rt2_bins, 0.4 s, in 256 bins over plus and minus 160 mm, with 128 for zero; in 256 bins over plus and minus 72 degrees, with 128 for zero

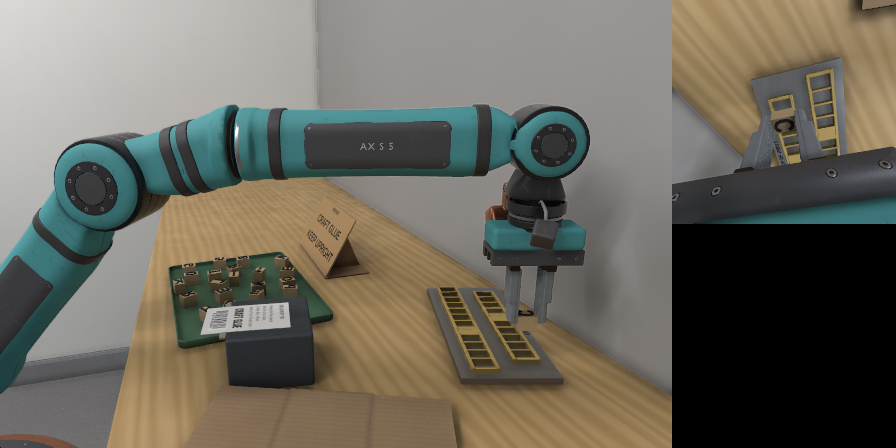R 855 -523 904, 0 0 -100, -88 48 0, 25. Base. Camera 376 -931 1191, 43 86 -27, 89 -45 -2

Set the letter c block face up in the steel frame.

0 129 128 125 128 128 128 255 128 128 128
